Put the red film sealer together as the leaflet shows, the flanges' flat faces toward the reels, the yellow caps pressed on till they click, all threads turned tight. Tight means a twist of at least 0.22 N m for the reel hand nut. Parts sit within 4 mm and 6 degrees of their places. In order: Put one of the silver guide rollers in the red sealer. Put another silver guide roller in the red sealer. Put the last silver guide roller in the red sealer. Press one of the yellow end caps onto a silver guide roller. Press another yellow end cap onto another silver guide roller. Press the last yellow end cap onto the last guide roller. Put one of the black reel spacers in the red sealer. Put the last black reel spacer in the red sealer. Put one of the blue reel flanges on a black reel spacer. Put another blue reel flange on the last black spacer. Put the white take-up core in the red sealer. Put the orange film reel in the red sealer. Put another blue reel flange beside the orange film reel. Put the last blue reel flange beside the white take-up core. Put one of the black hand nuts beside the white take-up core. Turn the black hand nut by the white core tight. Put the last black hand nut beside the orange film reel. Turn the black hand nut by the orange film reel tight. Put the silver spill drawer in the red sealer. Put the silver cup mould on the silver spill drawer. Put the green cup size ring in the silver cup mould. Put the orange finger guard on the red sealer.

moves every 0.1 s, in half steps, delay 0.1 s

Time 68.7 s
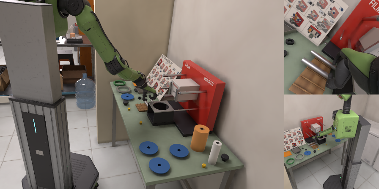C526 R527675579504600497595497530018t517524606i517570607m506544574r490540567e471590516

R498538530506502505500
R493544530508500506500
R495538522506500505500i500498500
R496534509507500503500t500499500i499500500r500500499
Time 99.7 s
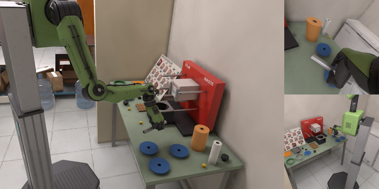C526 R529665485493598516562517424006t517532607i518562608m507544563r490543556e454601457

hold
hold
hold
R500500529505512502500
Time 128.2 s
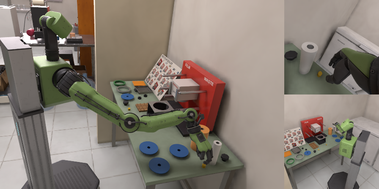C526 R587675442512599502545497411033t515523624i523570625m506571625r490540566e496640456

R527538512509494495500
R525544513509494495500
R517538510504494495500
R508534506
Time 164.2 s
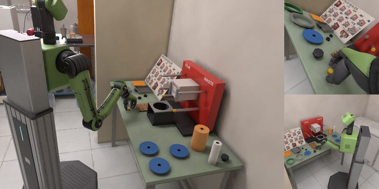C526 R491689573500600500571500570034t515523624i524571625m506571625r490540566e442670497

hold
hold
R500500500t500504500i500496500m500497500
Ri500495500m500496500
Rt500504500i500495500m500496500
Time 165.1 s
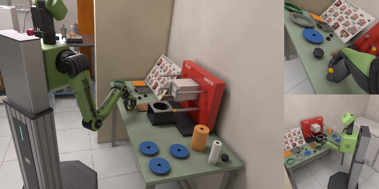C526 R491689573500600500571500570019t515529624i524562626m506563625r490540566e442670497

Rt500503500i500494500m500496500
Rt500503500i499494500m500496500
Rt500504500i499494499m500496500
Rt500499500i500498499m500495500
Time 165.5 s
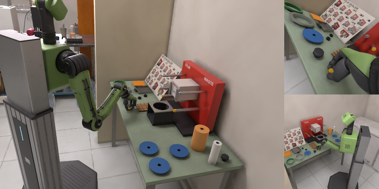C526 R491689573500600500571500570011t515531624i524556626m506559625r490540566e442670497

Rt500504499i499497499m500499499
Rt501512497i499495499m500497498r500500498
Rt501514496i499495498r500500497
Ri499494498m500496498r500500497
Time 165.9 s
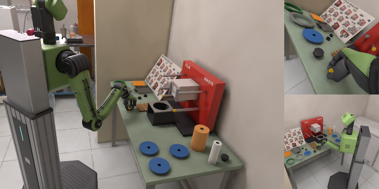C526 R491689573500600500571500570009t515533624i524555626m506559625r490540564e442670497

Ri498493498m500494498r500500497
Rr500500497
Ri498492497r500500497
hold
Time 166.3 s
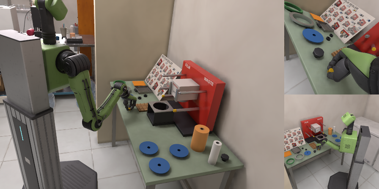C526 R491689573500600500571500570009t515533624i524555626m506558625r490540560e442670497

R500498500r500501497
R500488500
R500476500499498497500
R504458500497496497500t501512497i499494498r500501498
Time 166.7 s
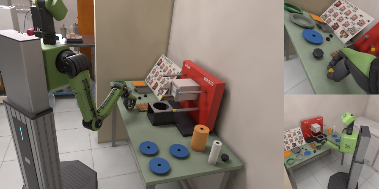C526 R491686573500600500571500571009t515532624i524554626m506558625r490541558e443670497

R509446500494490493500
R522458499486476483500
R534480498479462473500
R541496501476458470500
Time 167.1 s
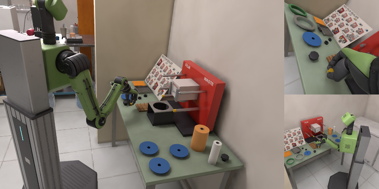C526 R496678572514599491558499581009t515533624i525554626m506558625r490542556e448668501

R547502504475456467500t502514496i498493497m499493497r500501500
R550498505476456465500t502516495i498492497
R550490507477456463500t502517494i497491497m500492496
R550476511477458463500m500492496
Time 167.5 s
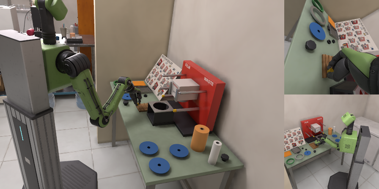C526 R508677573543589483529504596008t515533624i524554626m506558625r490543556e453667502

R553462515478460461500
R551448519481460460500t502514496i498492497m499493497
R549438522481462459500t502515495i498491496m500492496
R547434523480462456500t502514496i498492497m500493497
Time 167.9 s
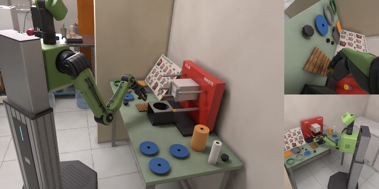C526 R520665577571569488502516599008t516533624i524554626m506558625r490543556e459664506

R545434522479464455500t502516495i498491497
R539438524479464455500t502517494m499492496
R535448525478466457500t501514496i498492497m500494497
R531460525476468456500t501512496i498493497
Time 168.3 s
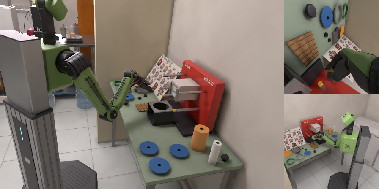C526 R530651583591541500484534593008t516533624i524554626m506558625r490543556e463661510

R528468526476468456500t501511497m500495498
R525480527474468455500
R521490527475470458500
R514498522477474463500
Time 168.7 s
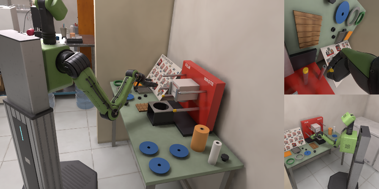C526 R536645589598512518479557579009t516532624i524554626m506558625r490543556e464661511

R508504517483480470500
R504506511490488482500
hold
hold
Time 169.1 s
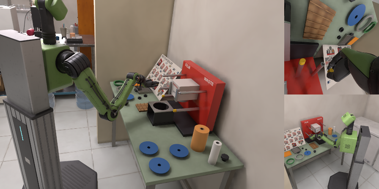C526 R537645592596500527480567572009t516532624i524554626m506558625r490543556e463661510

hold
R500504500
R500516500e500518500
R500532500e501534503
R500542500e501542503
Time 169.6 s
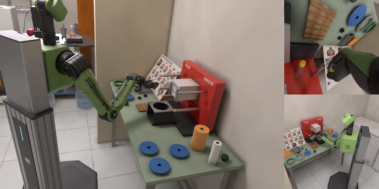C526 R537649592596500527480567572009t516532624i524554626m506558625r490543556e463665510

R500538500e501540503
R498528499e501530503
Rt500513496i499494498
hold
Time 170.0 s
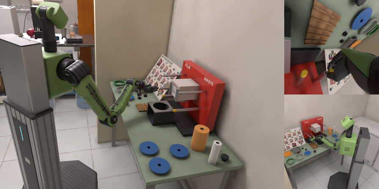C526 R537655592596500527480567572008t515532624i524554626m506558625r490543556e463672510

R500500500
hold
hold
hold
hold
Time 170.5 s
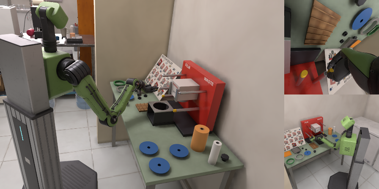C526 R537655592596500527480567572008t515533624i524554626m506558625r490543556e463671510

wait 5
R504502500498500499500
R506504501t502512497
R510504502496500500500
R512502503494500499500
R514500504495500498500
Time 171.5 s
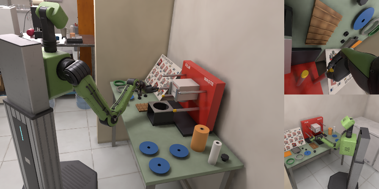C526 R539656592596500526481569570008t516533624i524554626m506558625r490543556e464671511

R514500504496500498500
R508498506
R504498506t501513496i498493497
R505498504t501514495i498492497m500494497
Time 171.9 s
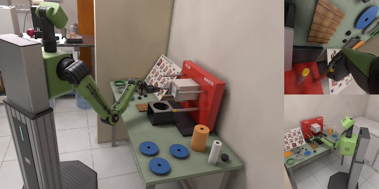C526 R540656593596500526481570569008t516533624i525554626m506558625r490543556e465670512

R505496502498500499500t501516495i497491497m500493497
R506496501496500498500t501516494i497490496
R505498498496500498500m500492497
hold
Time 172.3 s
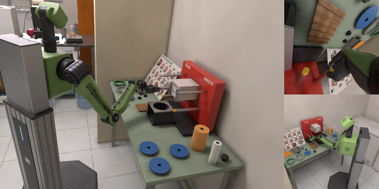C526 R541656593596500527481572567007t516534624i524555626m506558625r490543556e465670512

R505504498
R502506501t501511497i498493497m499494497
hold
R501504503502500501500t502513496m500494497
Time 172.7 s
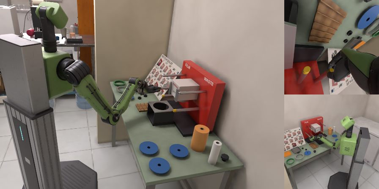C526 R542656593596500527482572567008t515533624i524554626m506558625r490543556e466669512

R500504504t502516495i498493497m500494497
R506502505497500501500t502518494i498492497m500493497
R515500505494500499500
R519500506492500499500t502517494
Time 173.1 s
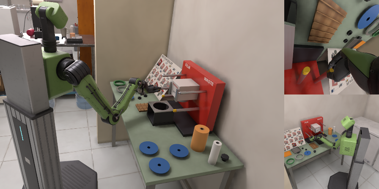C526 R542656593596500526482572567008t515533624i524554625m506557624r490543556e466669513

R517502506494500499500
R515502505
hold
hold
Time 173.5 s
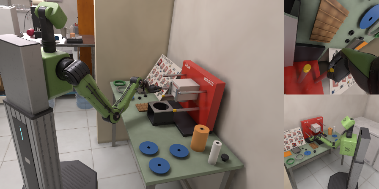C526 R543656594596500526482574564008t516533624i524553625m506557624r490543556e467668514

R504504502
hold
hold
hold
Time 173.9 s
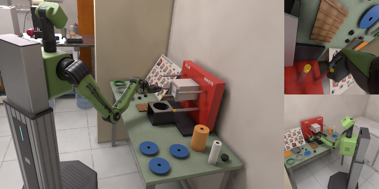C526 R543656594596500527482574564008t515533624i524553625m506557624r490543556e467668514

R502502501
hold
hold
hold
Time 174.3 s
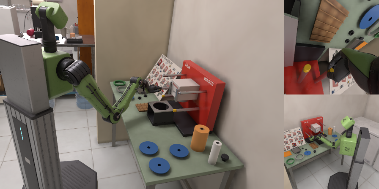C526 R543656593596500527482574564008t516533624i524553625m506557624r490543556e467668514

hold
R502502501
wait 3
Rt501511497i499496499m500496499
Rt500502500i500499500m500499500
Rt500499500i500501500m500501500
Rt500498500i500502500m500503500
Rt500497500i500504500m500504500
Rt500495500i500509500m500507500r500499502
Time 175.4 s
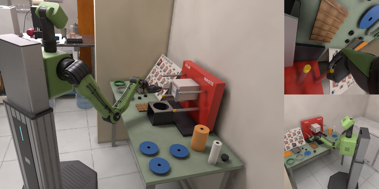C526 R543656594596500527482574564013t515530624i524555626m506560625r490543556e467668514

Rt500493500i500512500m500507501r500499505
Rt500497500r500497506
R498498499t500501500m500503500r500498506
Rt500502500r500499505
